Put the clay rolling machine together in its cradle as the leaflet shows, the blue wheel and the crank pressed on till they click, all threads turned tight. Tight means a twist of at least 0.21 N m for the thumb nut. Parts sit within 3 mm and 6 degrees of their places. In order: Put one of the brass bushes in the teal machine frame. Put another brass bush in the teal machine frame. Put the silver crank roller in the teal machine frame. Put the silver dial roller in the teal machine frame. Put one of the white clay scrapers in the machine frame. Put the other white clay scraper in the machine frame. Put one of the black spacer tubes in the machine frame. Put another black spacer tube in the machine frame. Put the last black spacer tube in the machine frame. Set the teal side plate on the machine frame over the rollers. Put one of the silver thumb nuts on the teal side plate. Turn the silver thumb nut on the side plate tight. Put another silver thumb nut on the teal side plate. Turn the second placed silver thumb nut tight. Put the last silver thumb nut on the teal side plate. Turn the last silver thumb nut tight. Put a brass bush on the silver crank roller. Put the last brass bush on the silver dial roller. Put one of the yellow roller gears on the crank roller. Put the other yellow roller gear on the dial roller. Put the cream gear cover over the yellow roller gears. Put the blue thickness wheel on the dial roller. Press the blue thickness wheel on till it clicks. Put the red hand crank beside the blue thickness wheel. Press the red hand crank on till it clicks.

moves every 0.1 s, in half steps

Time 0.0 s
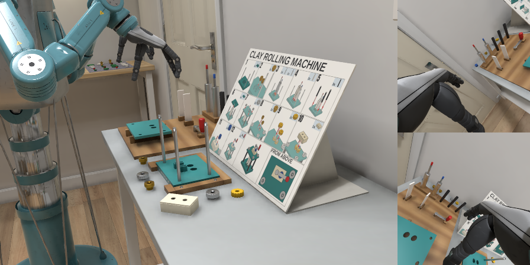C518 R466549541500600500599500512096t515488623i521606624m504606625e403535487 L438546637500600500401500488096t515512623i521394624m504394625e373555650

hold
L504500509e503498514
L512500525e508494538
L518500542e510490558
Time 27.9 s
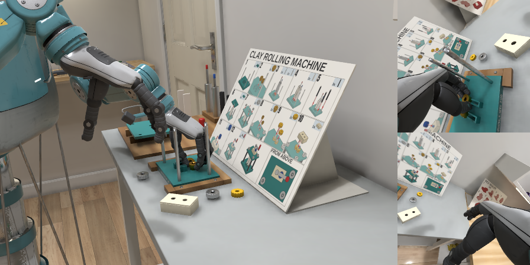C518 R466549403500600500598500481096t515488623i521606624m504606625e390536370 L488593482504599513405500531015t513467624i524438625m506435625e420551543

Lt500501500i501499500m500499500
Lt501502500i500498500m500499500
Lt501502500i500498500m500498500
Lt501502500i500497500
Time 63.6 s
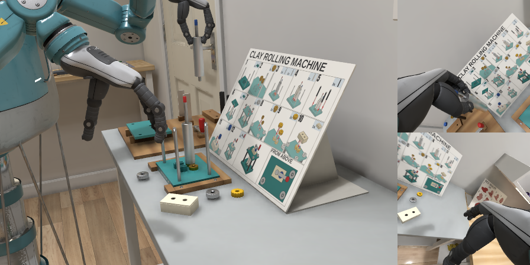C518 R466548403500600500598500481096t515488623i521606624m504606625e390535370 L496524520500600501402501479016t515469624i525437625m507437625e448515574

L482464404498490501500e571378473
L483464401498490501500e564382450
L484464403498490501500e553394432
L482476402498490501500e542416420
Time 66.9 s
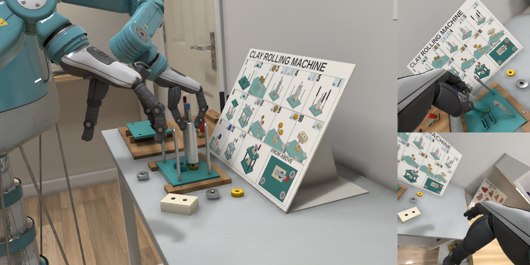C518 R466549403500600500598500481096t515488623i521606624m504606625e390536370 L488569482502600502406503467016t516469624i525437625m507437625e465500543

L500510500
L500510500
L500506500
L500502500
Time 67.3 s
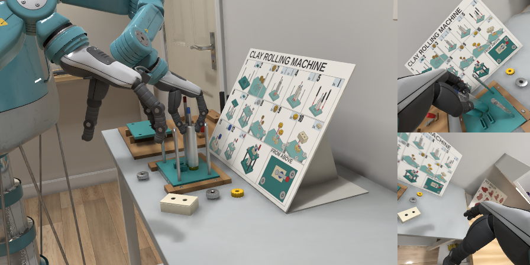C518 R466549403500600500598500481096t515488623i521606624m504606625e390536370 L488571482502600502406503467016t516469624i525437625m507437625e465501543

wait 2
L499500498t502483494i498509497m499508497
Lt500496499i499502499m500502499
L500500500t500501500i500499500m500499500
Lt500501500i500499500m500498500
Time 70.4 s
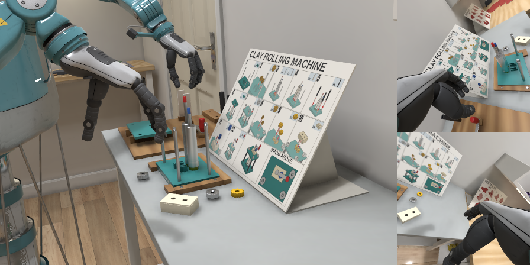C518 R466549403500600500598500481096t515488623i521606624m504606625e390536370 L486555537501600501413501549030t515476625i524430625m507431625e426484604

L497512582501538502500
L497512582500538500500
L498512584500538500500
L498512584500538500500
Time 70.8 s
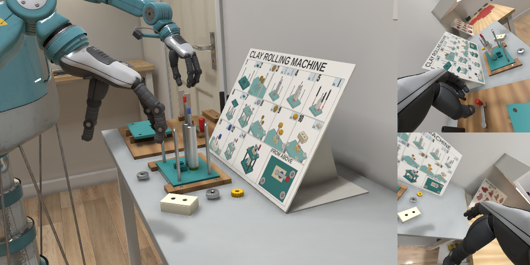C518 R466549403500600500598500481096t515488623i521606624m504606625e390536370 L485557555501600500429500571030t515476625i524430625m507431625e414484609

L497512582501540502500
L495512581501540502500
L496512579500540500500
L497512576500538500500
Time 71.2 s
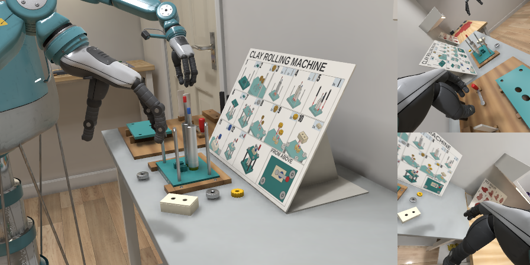C518 R466549403500600500598500481096t515488623i521606624m504606625e390536370 L485560573500600500452500588030t515476625i524430625m507431625e412484609

L498510567500536500500
L497510555500530500500
L499518537500518500500
L499524520
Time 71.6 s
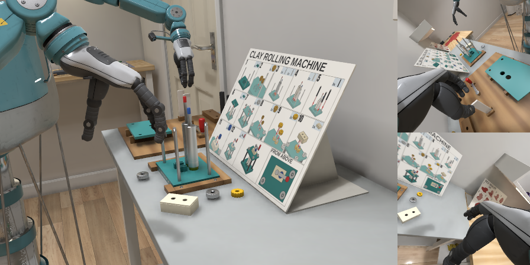C518 R466549403500600500598500481096t515488623i521606624m504606625e390536370 L484563583500600499469501595030t515476625i524431625m507431625e416485608

L499516509
hold
hold
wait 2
L500516496502502499500
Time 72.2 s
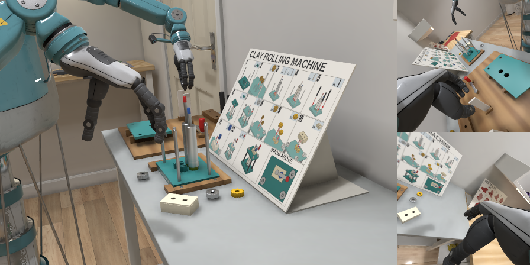C518 R466549403500600500598500481096t515488623i521606624m504606625e390536370 L484565584500600500469500595030t515476625i524431625m507431625e417485608

L503532490
L502536493
L501530497
L500516500
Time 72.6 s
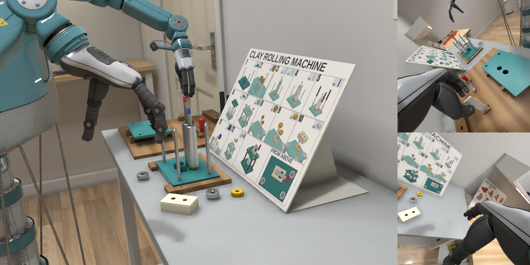C518 R466549403500600500598500481096t515488623i521606624m504606625e390536370 L485571582500600500470500595030t515476625i524430625m507431625e420486606

L500506500
hold
hold
Lt500496500i500503500m500503500
Lt500494500i500505500m500505500
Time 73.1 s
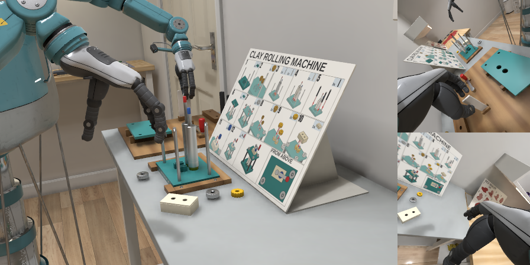C518 R466549403500600500598500481096t515488623i521606624m504606625e390536370 L485572582500600500470500595028t515475625i524431625m507432625e420487606

Lt500494500i500505500m500505500
Lt500495500i500505500m500505500
Lt500495500i500505500m500505500
Lt500495500i500505500m500505500
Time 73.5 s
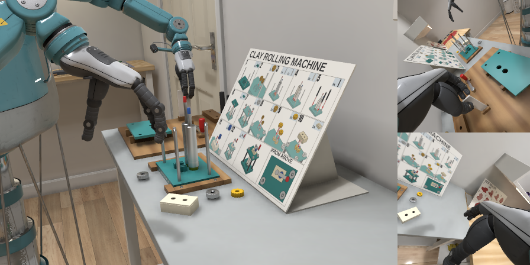C518 R466549403500600500598500481096t515488623i521606624m504606625e390536370 L485572582500600500470500595015t515468625i524438626m507438625e420487606

Lt500495500i500506500m500505500
Lt500495500i500506500m500505500
Lt500495500i500506500m500506500
Lt500495500i500506500m500506500
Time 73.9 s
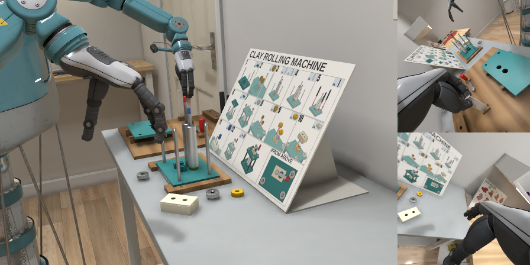C518 R466549403500600500598500481096t515488623i521606624m504606625e390536370 L485572582500600500470500595004t515463625i524444626m507444626e420487606

Lt500499499i500503499m500501499
Lt501492497i499503498m499503498
Lt501484494i498505497m499505496
Lt502480493i498508497m499508496
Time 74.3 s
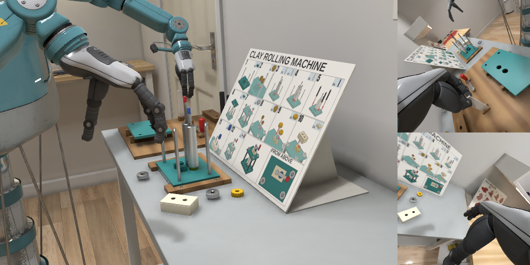C518 R466549403500600500598500481096t515488623i521606624m504606625e390536370 L485572582500600500470500595000t515461624i524446625m506446625e420487606

L500496500t502482493i498508497
L500478500i498509496
L499458498m499509496
L496438491
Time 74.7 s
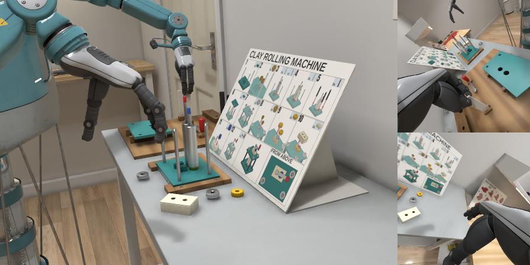C518 R466549403500600500598500481096t515488623i521606624m504606625e390536370 L485567582500600500470500595000t515460624i524447625m506446625e418486607

L494424474
L487436445
L479456418
L476468404
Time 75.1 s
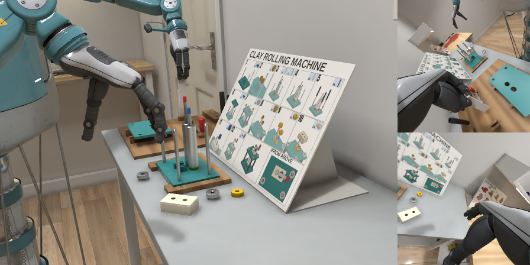C518 R466549403500600500598500481096t515488623i521606624m504606625e390536370 L482554571501600501470499595000t515460624i524447625m506446625e412483609

L477472402498500501500
L477476402
L476476400498498501500
L478474399
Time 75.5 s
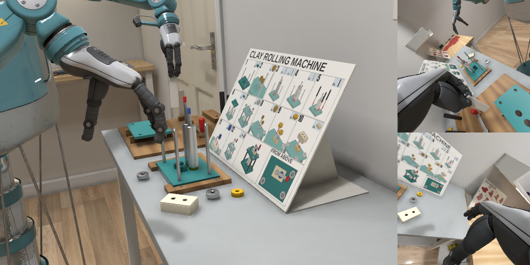C518 R466549403500600500598500481096t515488623i521606624m504606625e390536370 L477549553500600501469499595000t515460624i524447625m506446625e413483609

L483474399
L489474399
L493472398e563490476
L499470397498498501500
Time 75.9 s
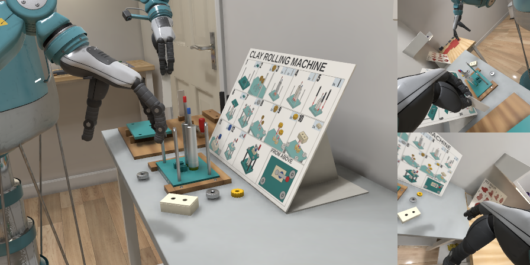C518 R466549403500600500598500481096t515488623i521606624m504606625e390536370 L474543528500600500469500595000t515460624i524447625m506446625e424482605

L506470399
L511472399
L515472400
L519476400e579480431
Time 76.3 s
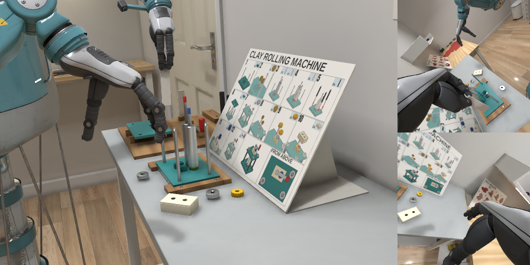C518 R466548403500600500598500481096t515488623i521606624m504606625e390536370 L476536506500600500468500595000t515460624i524447625m506446625e441479594

L522484401500498500500e574480424
L520510407e566496421
L517540416e555514425
L514572441e537532447
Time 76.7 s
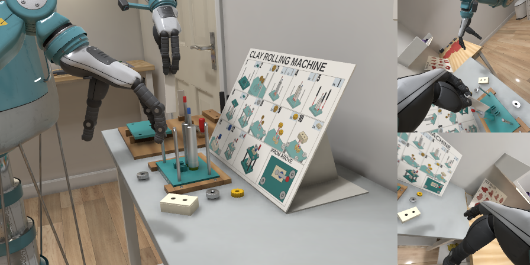C518 R466549403500600500598500481096t515488623i521606624m504606625e390535370 L480537487500600501467499595000t515460624i524447625m506446625e456478577

L509592467e522546464
L502596489e510548481
L499586498
L499568503
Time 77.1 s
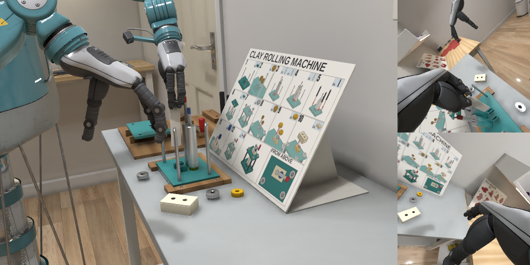C518 R466548403500600500598500481096t515488623i521606624m504606625e390536370 L481557481500600500467499595000t515460624i524447625m506446625e459488571

L501548502
L501526502
hold
hold
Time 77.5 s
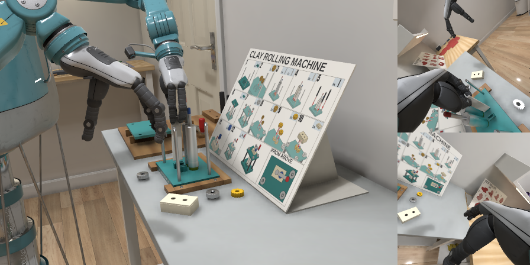C518 R466549403500600500598500481096t515488623i521606624m504606625e390536370 L481564481500600500467500595000t515460624i524447625m506446625e459491570

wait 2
L499500503
L498502507499500498500
L497504510499500496500
L495504510499500496500
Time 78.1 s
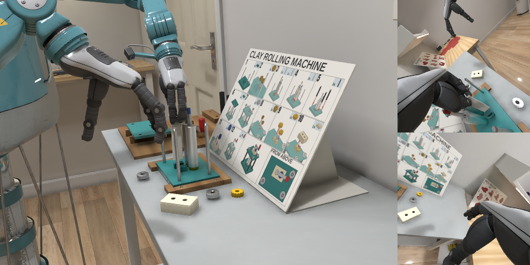C518 R466549403500600500598500481096t515488623i521606624m504606625e390536370 L481564482501600500467500595000t515460624i524447625m506446625e458492572

L495502510499500496500
L497504510499500496500
L497504510499502496500
L495504510499502496500
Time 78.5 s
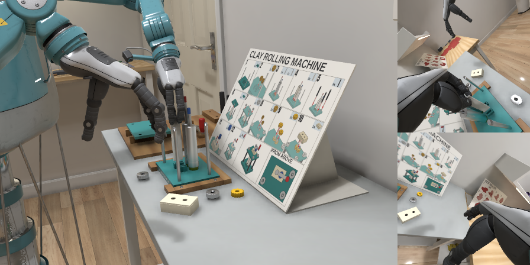C518 R466549403500600500598500481096t515488623i521606624m504606625e390536370 L480565484504600499468502595000t515460624i524447625m506446625e456493574

L497506510498500494500
L497506510
L498506507
L499506503
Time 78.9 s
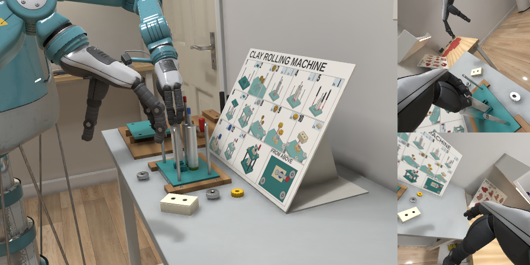C518 R466549403500600500598500481096t515488623i521606624m504606625e390536370 L480566486507600498468504595000t515460624i524447625m506446625e455494576

L500506500502500499500
L500506500
L500508500
L500510500
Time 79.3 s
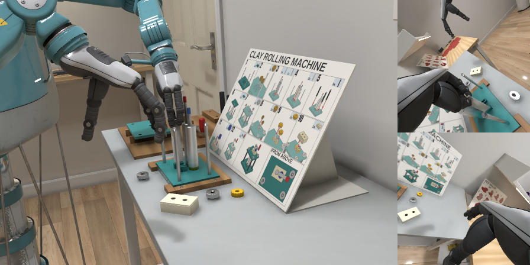C518 R466548403500600500598500481096t515488623i521606624m504606625e390536370 L480567486507600498468504595000t515460624i524447625m506446625e455495576

L500500500
hold
hold
hold
hold
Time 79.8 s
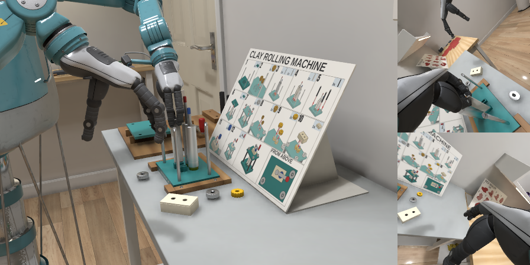C518 R466549403500600500598500481096t515488623i521606624m504606625e390536370 L480567486507600498468504595000t515460624i524447625m506446625e455494576

hold
L500488500
L499476498
L498478488
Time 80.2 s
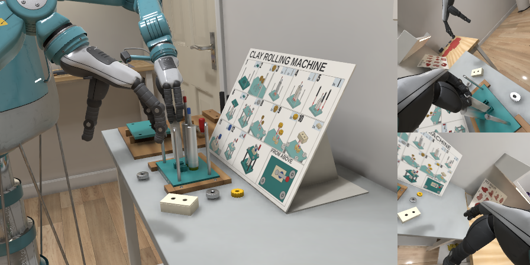C518 R466549403500600500598500481096t515488623i521606624m504606625e390536370 L480565486507600498468504595000t515460624i524447625m506446625e455493576

L497488482
L499496485t503483493m499509495
hold
hold
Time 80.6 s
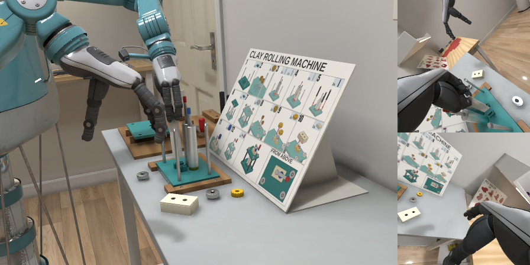C518 R466549403500600500598500481096t515488623i521606624m504606625e390536370 L479563483507600498468504595000t515460624i524447625m506446625e456493575

hold
hold
L501502502
L500504506497498499500
L501508508497496499500
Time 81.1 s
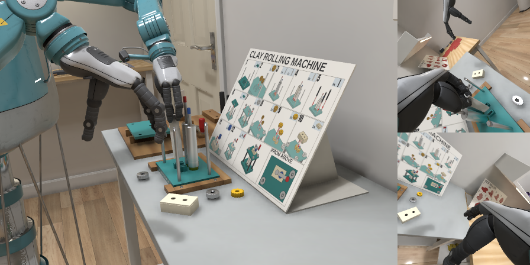C518 R466549403500600500598500481096t515488623i521606624m504606625e390536370 L479564484507600497467505594000t515460624i524447625m506446625e455494575

L501508508500496500500
L501508508500496500500
L501508508499496498500
L500508506499496498500
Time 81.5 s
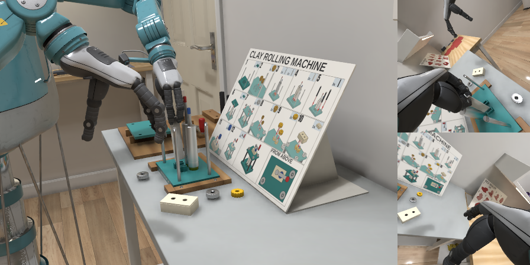C518 R466549403500600500598500481096t515488623i521606624m504606625e390536370 L480566486508600497464505593000t515460624i524447625m506446625e454495577

L500508504
L501506502
L500506500
L500506500
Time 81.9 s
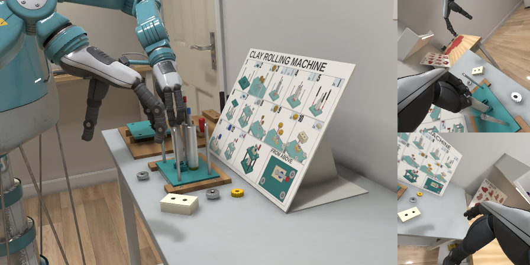C518 R466549403500600500598500481096t515488623i521606624m504606625e390536370 L480567486508600497464505593000t515460624i524447625m506446625e454496577

L500506500
L500508500
L500510500
L500512500
